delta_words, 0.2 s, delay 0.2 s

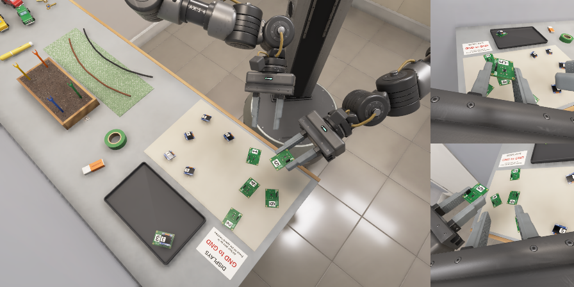R 98 588 348, -11 59 -80, -94 19 27, 42. L 141 605 261, -83 35 -44, -42 12 90, 34. Camera 1556, -4 89 45, 100 4 0

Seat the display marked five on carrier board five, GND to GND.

R left 11 down 40 away 22 tipaway 3 cw 18 tipleft 2 L near 1 close 9
